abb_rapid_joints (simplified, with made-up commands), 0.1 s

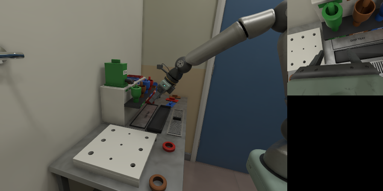R joints 33 14 18 112 11 21 -18, 587 -134 194, 57 -2 -82, -11 -99 -5, 77. Torso joints 407. Base. Camera 438 548 437, 28 -91 -31, -95 -31 3
MoveAbsJ [32.8,14.2,18.1,112.2,10.6,21.0,-18.0], v10, fine, tool0;
g_MoveTo 76.7;
Set_torso [407.2];
Set_base [0.0,0.0,0.0];

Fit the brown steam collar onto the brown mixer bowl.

MoveAbsJ [26.9,12.5,16.9,117.9,8.5,17.3,-12.2], v400, fine, tool0;
Set_base [-0.2,0.0,0.0];
